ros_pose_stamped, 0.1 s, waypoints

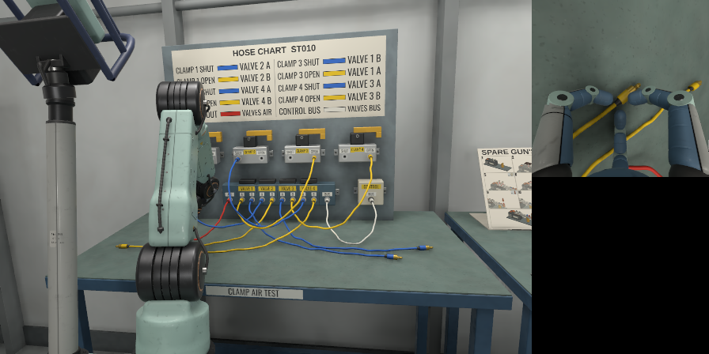R 343 185 10, -13 48 -87, 71 65 25, 24, tips 0 -20 132, 18 10 133, -18 10 132. Base. Camera -699 -310 463, 97 16 -19, 15 -99 -4
pose: {position: {x: 0.3433, y: 0.1847, z: 0.0101}, orientation: {x: -0.363, y: -0.895, z: -0.204, w: 0.157}}
gripper: {position: 0.0243}
thumb: {thumb_x: 0.0000, thumb_y: -0.0201, thumb_z: 0.1325}
index: {index_x: 0.0176, index_y: 0.0101, index_z: 0.1327}
middle: {middle_x: -0.0175, middle_y: 0.0097, middle_z: 0.1322}
base: {forward: 0.0000, left: 0.0000, turn_left: 0.000}

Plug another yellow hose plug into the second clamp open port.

pose: {position: {x: 0.3434, y: 0.1846, z: 0.0060}, orientation: {x: -0.368, y: -0.894, z: -0.205, w: 0.156}}
gripper: {position: 0.0253}
thumb: {thumb_x: 0.0000, thumb_y: -0.0209, thumb_z: 0.1321}
index: {index_x: 0.0182, index_y: 0.0107, index_z: 0.1327}
middle: {middle_x: -0.0170, middle_y: 0.0096, middle_z: 0.1326}
base: {forward: 0.0001, left: 0.0000, turn_left: 0.000}
